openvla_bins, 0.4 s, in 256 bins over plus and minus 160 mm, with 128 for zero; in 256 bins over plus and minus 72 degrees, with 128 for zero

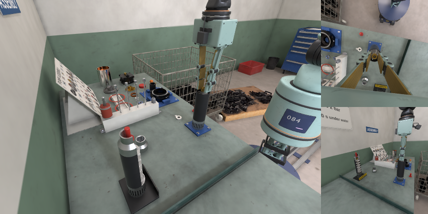R 183 -92 634, 1 84 55, 56 45 -69, 29. Base. Camera 508, -1 -83 -55

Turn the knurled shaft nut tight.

128 128 128 128 75 93 41 128 128 128
